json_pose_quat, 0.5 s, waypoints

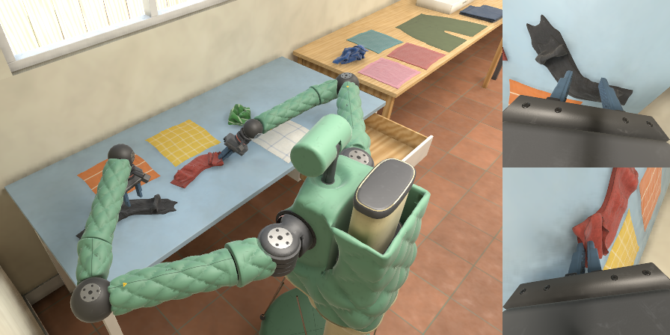R 674 -146 821, 48 52 -70, 48 51 71, 7. L 679 339 932, 0 0 -100, -7 100 0, 50. Base. Camera -353 895 2031, 48 -58 -66, -78 -63 -1
{"right": {"position": [0.674, -0.146, 0.821], "rotation": [0.140, 0.338, 0.859, 0.359], "gripper": 0.007}, "left": {"position": [0.679, 0.339, 0.932], "rotation": [0.001, 0.035, -0.999, 0.002], "gripper": 0.050}, "base": [0.000, 0.000, 0.000]}

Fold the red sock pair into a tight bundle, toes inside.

{"right": {"position": [0.680, -0.140, 0.845], "rotation": [0.106, 0.343, 0.892, 0.276]}}
